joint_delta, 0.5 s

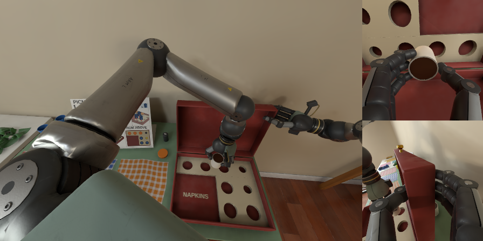R joints 73 31 -71 52 -56 66 130, 665 -63 295, -10 99 -6, 98 9 -15, 32, tips 0 -26 145, 23 24 146, 0 24 147, -23 24 147. L joints 104 17 -113 108 -68 7 110, 462 48 129, -1 0 -100, -35 94 1, 47, tips 0 34 145, 23 -19 146, 0 -30 146, -23 -21 146. Torso joints 774. Base. Head 32 46. Camera 126 42 682, 59 37 -72, 52 -85 0

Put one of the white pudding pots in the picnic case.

R499501501502500499500499t500501500i500500500m500500500r500500500 L464415480379521504477485t500488497i500506498m500507499r500507498 B500500500 E499500
